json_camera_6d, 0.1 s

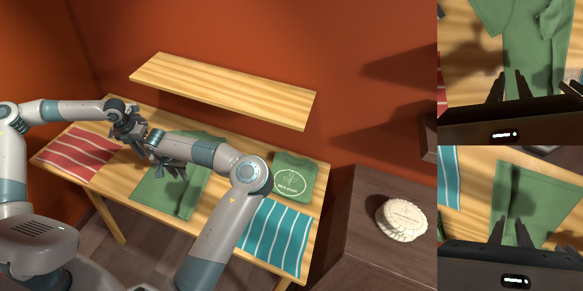R -154 121 1072, 16 51 84, -96 -11 25, 28. L -314 43 1155, 25 66 71, 94 2 -34, 28. Base. Camera 983, 2 -67 -74
{"right": {"position": [-0.154, 0.121, 1.072], "rotation": [-0.220, 0.850, -0.478, -0.962, -0.108, 0.251], "gripper": 0.028}, "left": {"position": [-0.314, 0.043, 1.155], "rotation": [0.234, -0.753, 0.615, 0.941, 0.016, -0.339], "gripper": 0.028}, "base": [0.000, 0.000, 0.000]}

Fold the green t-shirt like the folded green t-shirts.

{"right": {"position": [-0.158, 0.074, 1.112], "rotation": [-0.143, 0.903, -0.404, -0.985, -0.091, 0.146], "gripper": 0.028}, "left": {"position": [-0.343, 0.077, 1.129], "rotation": [0.297, -0.723, 0.624, 0.944, 0.125, -0.305], "gripper": 0.028}, "base": [0.000, 0.000, 0.000]}
